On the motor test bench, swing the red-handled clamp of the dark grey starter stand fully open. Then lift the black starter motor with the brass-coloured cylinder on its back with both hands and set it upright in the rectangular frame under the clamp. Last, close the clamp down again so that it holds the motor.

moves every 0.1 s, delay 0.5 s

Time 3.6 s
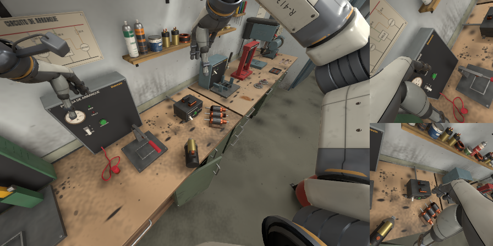C547 R507538346499600499477501597096t515488623i521606624m504606625r487607622l472604602e568522300 L416557322499600500523500403096t515512623i521394624m504394625r487393622l472396602e389545250

hold
R500501500 L500501500
R500505500e500505500 L500505500e500505500
R500511500e500511500 L500511500e500511500
R500516500e500516500 L500516500e500516500
R500519500e500519500 L500519500e500519500
R500523500e501522500 L500523500e500522499
R500526500e502524500 L500526500e499523498
R500523500e501522500 L500523500e500522499
R500521500e500521500 L500521500e500521500
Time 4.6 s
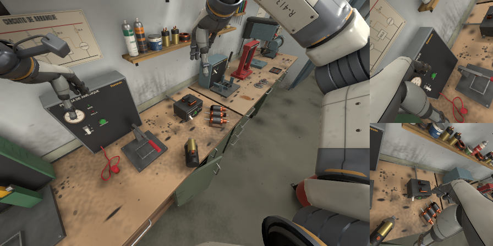C547 R507539346499600499477501597096t515488623i521606624m504606625r487607622l472604602e569523300 L416557322499600500523500403096t515512623i521394624m504394625r487393622l472396602e389546250

R500520500e500520500 L500520500e500520500
R500520500e500520500 L500520500e500520500
R500519500e500520500 L500519500e500520500
R500520500e500520500 L500520500e500520500
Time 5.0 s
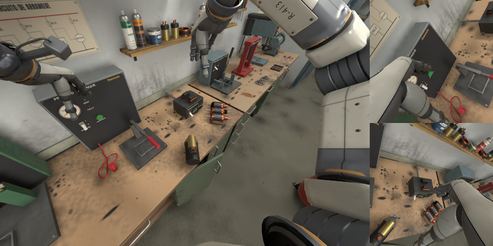C547 R507540346499600499477501597096t515488623i521606624m504606625r487607622l472604602e569524300 L416558322499600500523500403096t515512623i521394624m504394625r487393622l472396602e389547250

R500519500e500519500 L500519500e500520500
R500519500e500519500 L500519500e500519500
R500518500e499519500 L500518500e500519500
R500521500e500521500 L500521500e500521500
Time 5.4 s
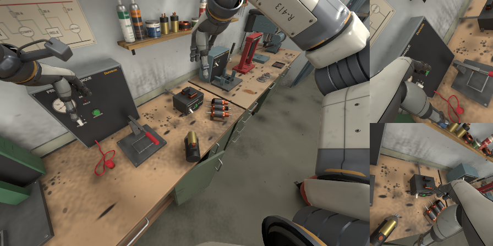C547 R507540346499600499477501597096t515488623i521606624m504606625r487607622l472604602e569524300 L416558322499600500523500403096t515512623i521394624m504394625r487393622l472396602e389547250

R500520500e500520500 L500520500e500521500
R500520500e500520500 L500520500e500520500
R500520500e500520500 L500519500e500520500
R500520500e500520500 L500520500e500520500
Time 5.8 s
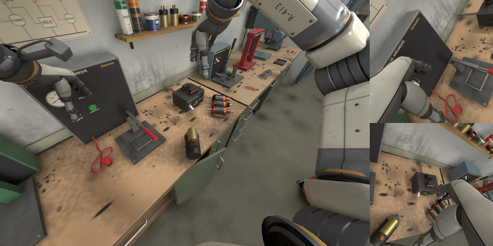C547 R507540346499600499477501597096t515488623i521606624m504606625r487607622l472604602e569524300 L416558322499600500523500403096t515512623i521394624m504394625r487393622l472396602e389547250

R500520500e500520500 L500521500e500520500
R500519500e500520500 L500520500e500519500
R500520500e500520500 L500519500e500520500
R500519500e499519500 L500518500e500519500
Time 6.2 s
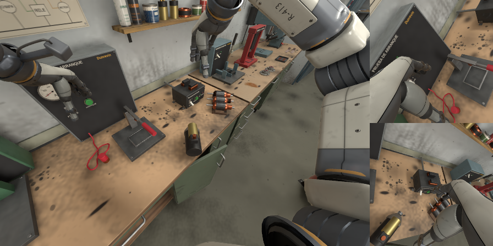C547 R507540346499600499477501597096t515488623i521606624m504606625r487607622l472604602e569524300 L416558322499600500523500403096t515512623i521394624m504394625r487393622l472396602e389547250

R500516500e498518500 L500516500e501518501
R500511500e498514500 L500512500e501515502
R500506500e499508500 L500507500e501509501
R500502500
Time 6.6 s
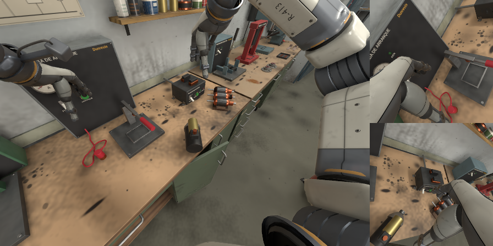C547 R507540346499600499477501597096t515488623i521606624m504606625r487607622l472604602e569524300 L416558322499600500523500403096t515512623i521394624m504394625r487393622l472396602e389547250

hold
hold
hold
L504503500501502500500t500490501i500510501m500511500r500511500l500508504
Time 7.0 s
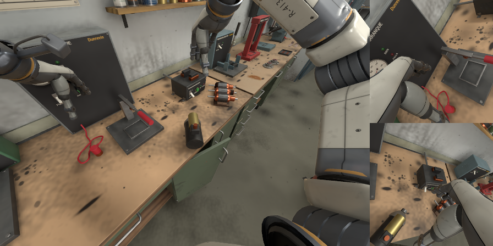C547 R507538346499600499477501597096t515488623i521606624m504606625r487607622l472604602e568522300 L416557322499600500523500403096t515512623i521394624m504394625r487393622l472396602e390545250

L508504499503504499500t500489501i500512501m500512500r500512500l500509505
L510505498506506498500t500486501i500513500m500512500r500512500
L511507498509508498500t500488500i500511500m500512500r500512500l501507503
L512508499510511497500t500488500i500512500m500512500r500512500l501509503
L513508498511513496500t500495500i500505500m500510500r500510500l500510502
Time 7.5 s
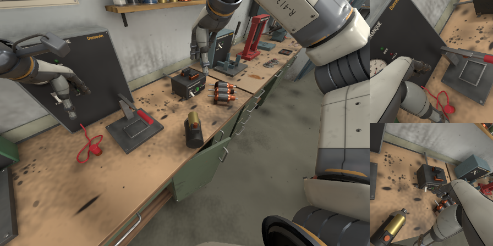C547 R507538346499600499477501597096t515488623i521606624m504606625r487607622l472604602e568522300 L416557322499600500523501403096t515512623i521395624m504394625r487394622l472396602e389545250

L514509498512513496500t500496500i500505500m500505500r500505500
L514509498513513497500t500496500m500503500r500503500l500504500
L514509498512513497500r500501500
L514508498512513496500t500496500i500502500m500502500
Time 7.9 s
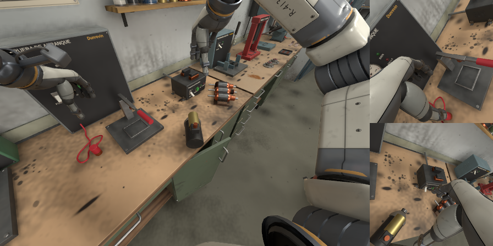C547 R507538346499600499477501597096t515488623i521606624m504606625r487607622l472604602e568522300 L421559322502599511513511401068t515494625i521413625m504412625r488411622l472407608e387549244

L514509499512513496500t500501500i500501500m500501500
L514509499513513496500t499500500m500499500
L514509500513513496500m500499500
L514510501512514496500
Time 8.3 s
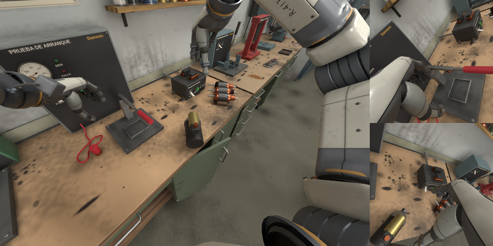C547 R507538346499600499477501597096t515488623i521606624m504606625r487607622l472604602e568522300 L427563322510596528494528404054t515488625i521419625m504419625r488419622l472416609e384553234

L513510502512514496500
L512510502512513497500t501500500
L511510503512512497500
L510510504512512497500
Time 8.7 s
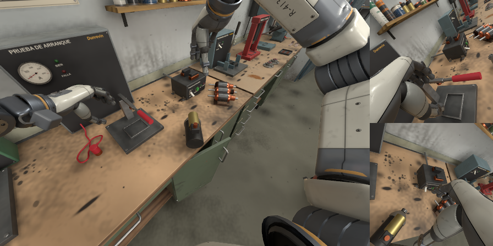C547 R507538346499600499477501597096t515488623i521606624m504606625r487607622l472604602e568522300 L434567322522588542477546414052t515487624i521420625m504420625r488419622l473417609e383554225

L510511506512512497500
L511512507513512497500t500497500i500504500m500504500r500504500l500502500
L516517512511510497500t500488500i500512500m500512500r500512500l500511500
L521524519507507498500i500512500m500512500r500512500
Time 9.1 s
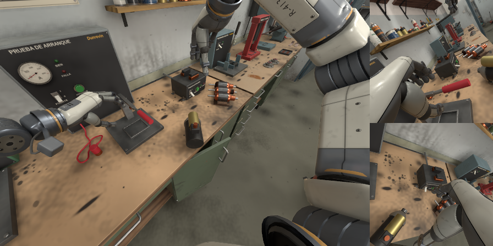C547 R507538346499600499477501597096t515488623i521606624m504606625r487607622l472604602e568522300 L440571323535579551464561430052t515487625i521420625m504419625r488419622l473417609e384557223

L522526521504504500500t500489500i500513500m500512500r500512500l500510500
L520523519t500489500i500513500m500513500r500512500l500511500
L514516515500500500500t500489500i500506500m500506500r500505500l500512500
L510512511t500496500i500505500m500506500r500506500l500506499
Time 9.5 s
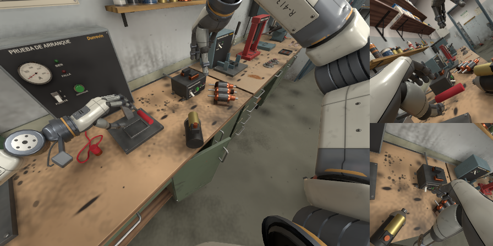C547 R507538346499600499477501597096t515488623i521606624m504606625r487607622l472604602e568522300 L445576326548567557456574449048t515485625i521423626m504422625r488421622l473419610e389572228

L506509506t500495498i500505498m500502499r500507500l500508499
Lt501485494i499511496m500505497r500503499
Lt502478491i499513495m500506497r501505498
Lt502478492r501506498l501501500
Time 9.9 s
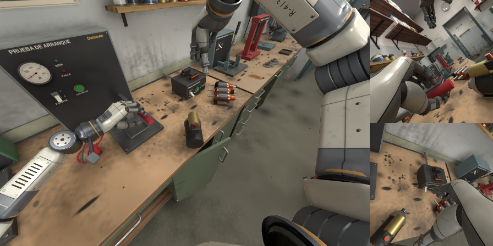C547 R507538346499600499477501597096t515488623i521606624m504606625r487607622l472604602e568522300 L454586335552564557454577455018t515471625i521438626m504438626r488438622l472434610e396583237

Lt502476491i500513495m500506498r501505498l502502500
L498496499499500498500t502477491m500505498r500505498
L498492500498500496500t502479492i499511496m500504498l501503499
L498486500496500493500t502480492i499510496
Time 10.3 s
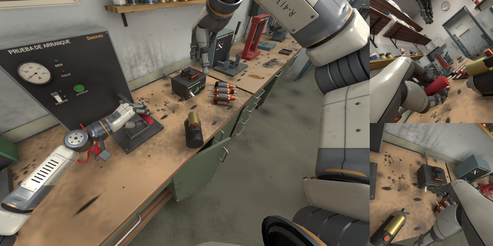C547 R507538346499600499477501597096t515488623i521606624m504606625r487607622l472604602e568522300 L456589337551564557454577455010t515467623i520443625m504442624r487441622l472441609e397584238

L497481500495500490500t502481493i499508497m501503499
L496478501495500489500t502482493i500507497m501502499r501503499l500501500
L495474501495500488500t502481494i500506498m500501500
L493471503494500486500t502482494i500505498
L491467504493500484500m500501499r500503499e496492506
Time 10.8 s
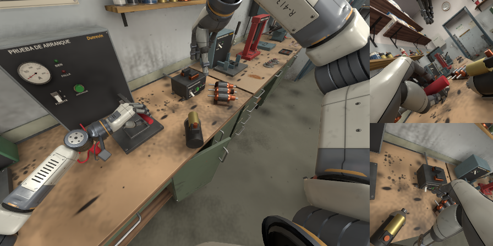C547 R507538346499600499477501597096t515488623i521606624m504606625r487607622l472604602e568522299 L457587337554563556456577454010t515468624i521444625m504443624r487442622l472442609e397584239

L490466506493500483500l500502499e496491507
L489468507492500482500t501484495i499507498l500503499
L488471508491499482500t501483495i499509497m500503499r500504498
L487472510491499482500t501483494l500502500
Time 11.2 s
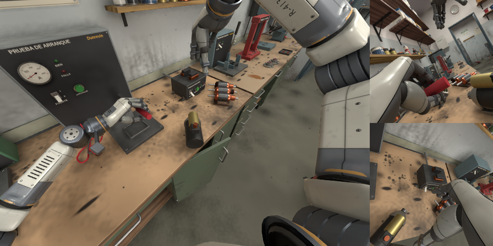C547 R507538346499600499477501597096t515488623i521606624m504606625r487607622l472604602e568522299 L456580338564559550468579448011t515469624i521444625m504443625r488442622l472441609e397583240

L486473511491498482500t501481494i499511496m500505498
L484474512491498482500t501482494
L483476513491497482500m500503499l500504499
L482477514491497482500t501484495i500510497r501503499
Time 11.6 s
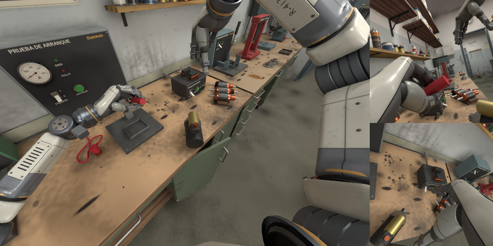C547 R507538346499600499477501597096t515488623i521606624m504606625r487607622l472604602e568522300 L453566340577546545488579439010t516467623i521442625m504442625r488442622l472441609e396579244

L481479515491497483500e505500509
L480480517491496483500t501485495i500509497e505500509
L479482517491495482500t501486496m500502499r500502499e501494508
L478483518490495482500t500487496i499508497
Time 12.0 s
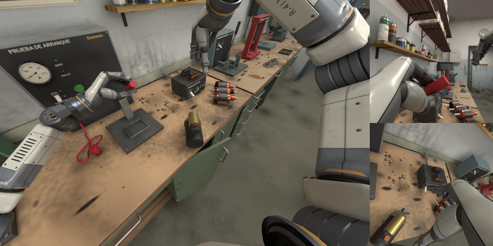C547 R507538346499600499477501597096t515488623i521606624m504606625r487607622l472604602e568522300 L448554345586531541508571430009t516466623i520443625m504443624r487442621l472440610e396577247

L478486519490495483500i499507497m500501499
L477487520490495483500t500488497r500501500e501492509
L477490520490495484500e501491508
L476492520490495484500t500488496i500508497m500501500e498485507
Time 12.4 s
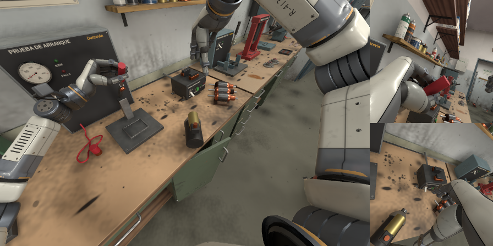C547 R507538346499600499477501597096t515488623i521606624m504606625r487607622l472604602e568522300 L441545352589514543528557423008t516467623i521443626m504444625r488443621l472441609e398575251

L477494519490495485500e498485506
L479496517491495487500e498486505
L482499514492495489500t500491498m500502500
L484500512492496490500
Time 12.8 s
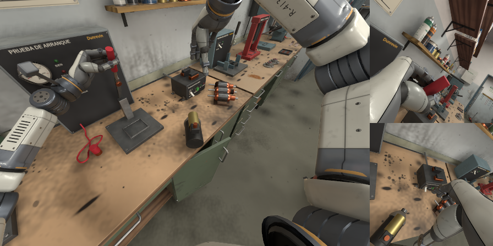C547 R507538346499600499477501597096t515488623i521606624m504606625r487607622l472604602e568522300 L433538360588499547544538419007t515466624i521443625m504444624r488444621l472441609e398571256

L488501509493497492500t499494498l501505499
L491503505495499495500t499495499i499508498l501504499
Lt500497499i500502500m500499500l500501500
L497503499500499500500t501498499i500497500m500498500r500499500l500498500
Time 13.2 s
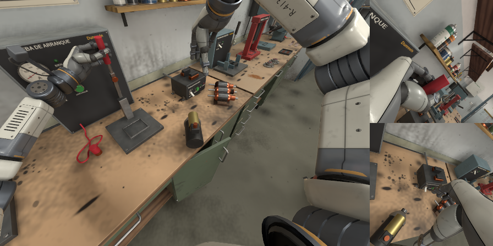C548 R507538346499600499477501597096t515488623i521606624m504606625r487607622l472604602e568522299 L424535368583487554556517419005t516463623i521442626m504445624r488444621l472440609e398565259

L498503498t500500499i500495500m500496500r500497500l500497500
Lt500502499i500494500m500494500r500495500l499495500
Lt499514500i500485500m500488500r500489500l498483500
Lt499520500i500484500m500483501r500484501l499483500
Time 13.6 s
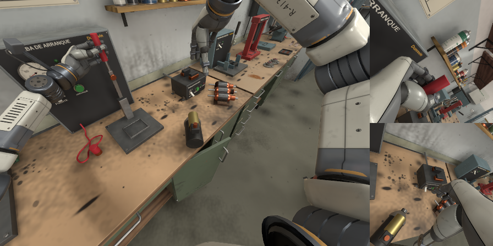C547 R507538346499600499477501597096t515488623i521606624m504606625r487607622l472604602e568522300 L420534372581484557558506419006t515466624i521444625m504446624r488444621l473441609e397561261

Lt499516501m500486501l500487499
Lt500506501m500491501r500490500l501495499
Lt500499500l501499500
Rt500503501i500497501m500496500r500497500l500498501 Lt500499500i500499500m500497500r500496500l500499500
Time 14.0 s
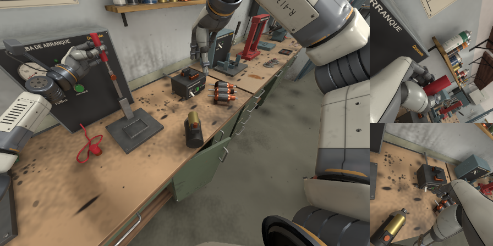C547 R507538346499600499477501597096t515488623i521606624m504606625r487607622l472604602e568522300 L420535372580484558559507420015t516469623i521437626m504441624r488440621l472436610e397562260

R499497497500501500500t500512501i500488501m500488500r500488500l500491505 L496500497t500510500i500489500m500488500r500488500l501491500
R499492493501503500500m500488500r500488500l500492504 L491501493501501501500l501492500
R498490489502508501500t500512500i500489500m500488500r500489500l501493503 L483503488503502504500
R497491487502512502500t500505500i500499500m500498500l501495502 L476505484504504507500
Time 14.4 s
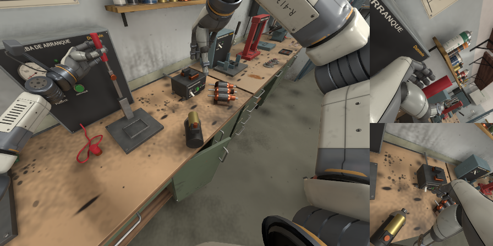C547 R507538346499600499477501597096t515488623i521606624m504606625r487607622l472604602e568522300 L420535372580484558559506420047t515485624i521423626m504424625r488424621l472420609e397562260

R497500488502515502500i500498500m500498500r500498500l500497501 L474506480506506509500
R498511489502517501500t500508500i500497500m500498500r500497500e500491496 L476507476508507512500
R499517492502518502500t501518499i500490500m500494499e501487493 L485511474509508513500e501512494
R499519494503518502500t500501500i500499500m500499500e499489494 L494513472509508513500e502514493
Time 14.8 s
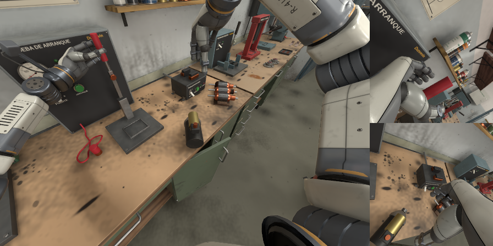C547 R506536344499600500480500598080t515499624i521594626m504595625r488595622l472595607e568520299 L417535369581485557558508419065t515493624i521413626m504413625r488413621l473412609e396564258

R499520495503518502500t500494500i500501500m500499500e496490496 L503516472509508513500
R499520495502518502500e494488496 L510515473509508513500
R500520495502519502500e491486495 L516515475508509513500
R500519496503519502500e488485495 L521514479508509513500
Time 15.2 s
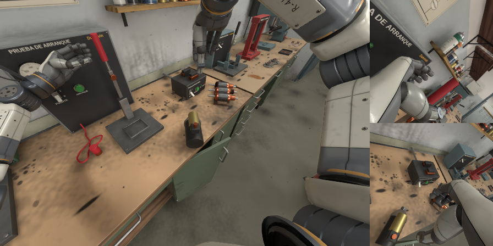C547 R505538339497600504504496600067t515507625i521589626m504590625r488590622l473588609e567516297 L407539360587493548548524416067t515494624i521412626m504412625r488411621l473412609e396569254

R499519497503518502500e486485496 L525514483509508514500
R499520497503518502500e484488498 L527514487509508514500
R499520496503519502500e482489499 L530513491508509513500
R499520497502519502500e481492500 L532513494508509513500
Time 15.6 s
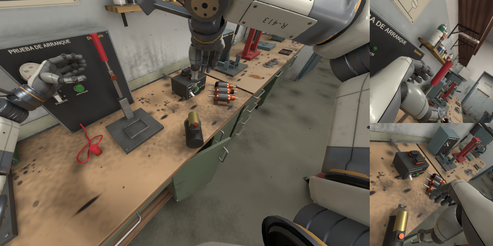C547 R505546337496600509531493595067t515506625i521588626m504589625r488589622l473588610e565511295 L410546347593506537531543415068t515494624i521412626m504412625r488411621l473412609e396574249

R499519497503518502500e481496502 L532512496508508513500
R499519497503518502500e479495501 L533511498508508513500
R499520497503518502500e479496502 L534510499509508514500
R499520498503518503500e480502505 L534509500509508513500
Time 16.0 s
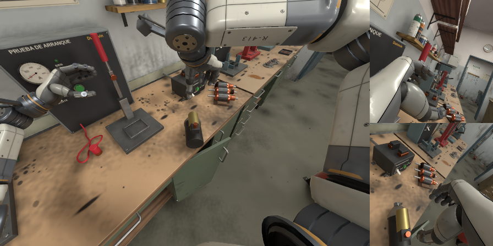C547 R505555335497599514557490582068t515505624i521588626m504588625r488589622l473588610e558505294 L421553340594522527510558419068t515494624i521412626m504412625r488411621l473412609e397577248

R500520498502519502500 L534510502508508513500
R500520498502519502500 L534510503508508513500
R499520498503518502500 L534509503509508513500
R499520498503518502500 L534508503509508513500
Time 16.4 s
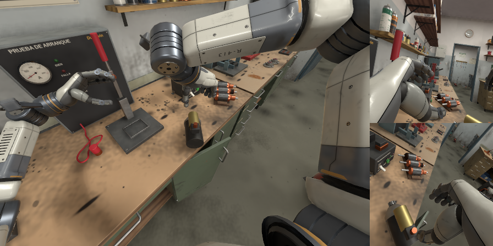C547 R504564334498598519578489562068t515505624i521588626m504588625r488589622l473588610e548503295 L435559338591538519487567427068t515494624i521412626m504412625r488411621l473412609e399578252

R499520499503518502500 L534509503508508514500
R500520500503518502500 L535509504508508514500
R501518502502516502500 L535509504508508513500
R501516503502514502500 L534509503508508513500
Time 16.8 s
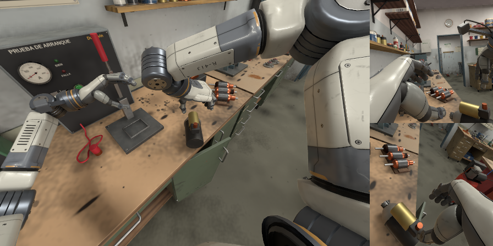C547 R504573333501597523592490537068t515505624i521588626m504588625r488589622l473588610e541507298 L450564339583553514465571439068t515494624i521412626m504412625r488411621l473412609e404577259

R500514504502511501500 L534510503509508513500e513491516
R501512503501507501500 L534510503509508513500
R501507502 L534511503508508513500
L534511503508508513500
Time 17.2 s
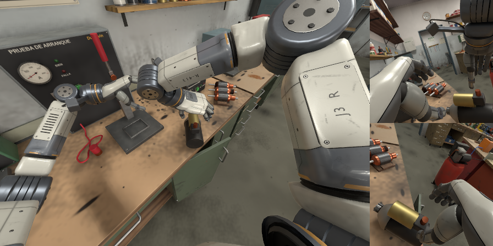C547 R504581333506596526599491510068t515505624i521588626m504588625r488589622l473588610e535513302 L465568341572568511443568454068t515494624i521412626m504412625r488411621l473412609e410575266

R500500500500500500500 L533512503509508513500
L533514503509508512500
L529517504508507511500e517490512
L523519504506505510500
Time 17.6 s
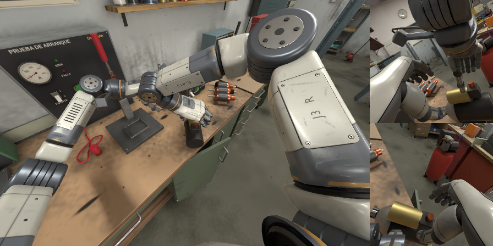C547 R505587334508596527600493496068t515505624i521588626m504588625r488589622l473588610e533517303 L480573342558580512425559470068t515494624i521412626m504412625r488411621l473412609e416571274

L516518504505504507500
L510515503503502504500
L504509502
L500503501500500500500
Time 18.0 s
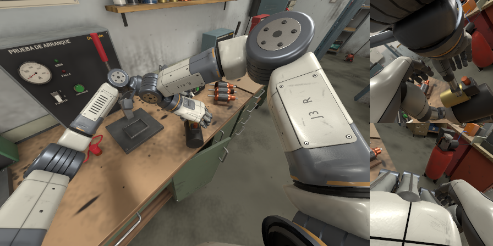C547 R505588334508596527600493496068t515505624i521588626m504588625r488589622l473588610e533517303 L494579344543589516412546487068t515494624i521412626m504412625r488411621l473412609e425567280

L500500500
hold
hold
hold
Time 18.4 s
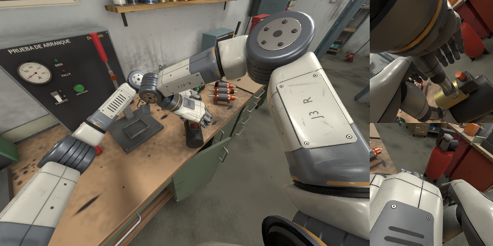C547 R505587334508596527600493496068t515505624i521588626m504588625r488589622l473588610e532517303 L499587346535591520407537494068t515494624i521412626m504412625r488411621l473412609e429567282

R500505502 L501505502
R500512504 L502511504
R501518506 L505517505500501500500
R501522507t500505500i500496500m500495500r500495500l499498500 L506521505t500494500i500504500m500505500r500505500l499503500
R501523507l499498500 L508521505l499505500
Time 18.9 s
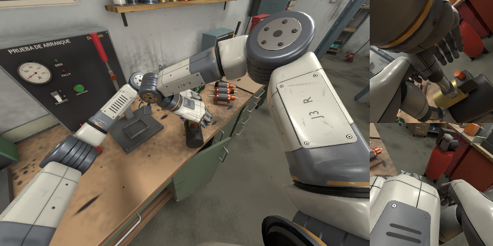C547 R505587334508596527600493496068t515505624i521588626m504588625r488589622l473588610e533517303 L499587346536591520407537494068t515494624i521412626m504412625r488411621l473412609e429567282

R502523506t500505500i500496500m500495500r500495500l499499499 L508521505t500494500i500504500m500505500r500505500l499505500
R502521505t500504500i500496500m500495500r500495500l499502499 L507519504t500495500i500504500m500505500r500505500l500505500
R501517504t500504500i500496500m500495500r500495500l499503498 L505514503t500496500i500504500m500505500r500505500l500505500
R500510502t500504500i500495500m500495500r500495500l499504498e501510503 L502507502t500496500i500505500m500505500r500505500l500505500
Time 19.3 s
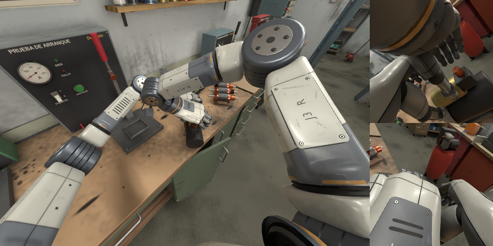C547 R505593336508596527600493496068t515505624i521588626m504588625r488589622l473588610e531521305 L501592348536591519407538495067t515494624i521412626m504412625r488412621l473412609e433569282

Rt500504500i500495500m500495500r500495500l499508498e504508503 L501503500t500496500i500505500m500505500r500505500l500505500
R500501500t500504500i500495500m500495500r500495500 Lt500496500i500505500m500505500r500505500l500505500
Rt500504500i500494500m500495500r500495500 Lt500496500i500506500m501500500r500505500l500505500
Rt500504500i500494500m500495500r500495500 Lt500496500i500506500m500499500r500501500l500505500
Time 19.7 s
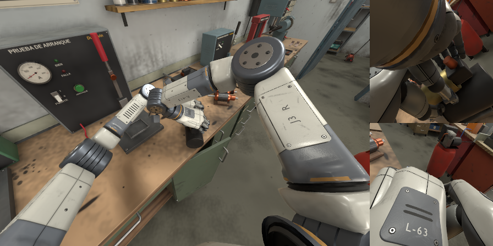C547 R506603339508596527600493496055t515512624i521582626m504581625r488581622l473582611e530527307 L504601350536591519407537495053t515487624i521418626m504419625r488419621l473419609e438571283

R500501500t500504500i500499500m499500500r500495500 L499502500t500495500i500501500r500499500l500505500
Rt500504500m500501500r500499500 Lt500495500l500505500
Rt499504500 Lt501494499i499506499m500503499r500501500l500499500
Rt499504500 L500502500t502483496i499514497m500507498r500503499
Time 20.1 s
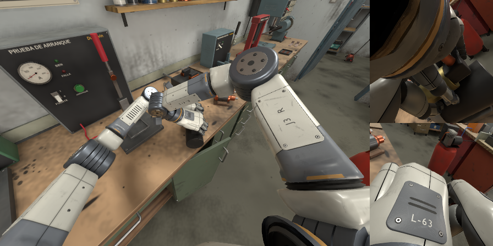C547 R506605339508596527600493496044t515516624i521576626m504575625r488575622l472589609e531529308 L504602350536591520407537495045t515483624i521424626m504424626r488424621l473426609e438572283

Rt500504500 Lt503472492i499520495m501510497r500505499
Rt500505499i500495499m500498499 Lt503470491i500521495m501510497r501505499
Rt501516496i500488498m500494499r500497499 Lm500511497
Rt502527491i499482496m500491498r500495499l501499500 Lr501505499
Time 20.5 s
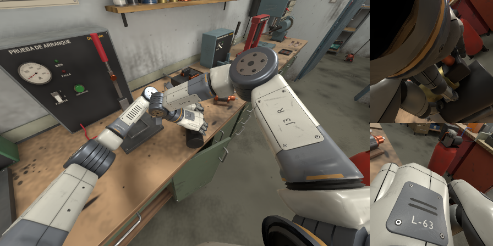C547 R506605339508596527600493496039t516521625i521575626m504574625r488573622l472590609e531529308 L504602350536591520407537495044t515481625i521423626m504422626r487423622l473432609e438572283

R498499500t503528490i499481496m500491498 L498500500i499521495
R498498500t503528490i499481495m500491497l500499500 L498499500
R499496500501501501500l500498501 L498497500
R499494500r500495499 L498496500
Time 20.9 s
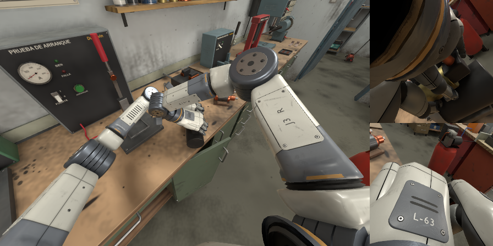C547 R506605339508596527600493496036t515524624i521576626m504575625r488574622l472590609e531529308 L505603350535591520407537495040t515479624i521424626m504423625r487424621l473429609e438572283

R499493500 L498494500
R499491499l500501500 L499492500
R500488499 L499490500
R501485499 L500487499
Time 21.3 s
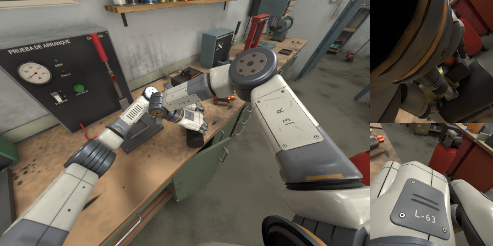C547 R506605339509596526600492496033t515526624i521574625m504573625r488574622l473589609e530529307 L505602350535592519407537495040t515479624i521425626m504423625r488424621l473429609e438571283

R501483499 L500484499t502469491m501508498
R500483499 L500484499
R499482498 L499486498
L499490498
